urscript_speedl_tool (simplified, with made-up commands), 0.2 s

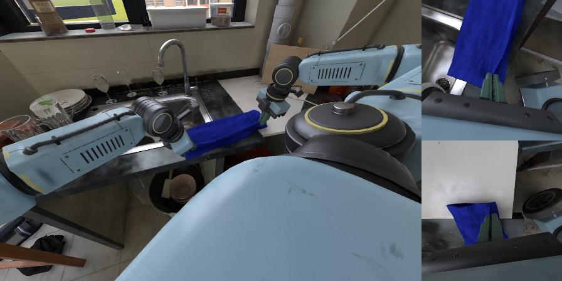R 210 370 472, -7 99 15, 42 16 -89, 3. L -64 372 339, 29 87 39, 48 21 -85, 3. Camera 1106, 0 71 70, 100 0 0

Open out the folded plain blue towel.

right: speedl(in_tool([-0.001, 0.002, 0.013, 0.00, 0.00, 0.00]), a=5)
right: rq_move(251)
left: speedl(in_tool([-0.009, 0.001, 0.015, 0.00, 0.00, 0.00]), a=5)
left: rq_move(255)
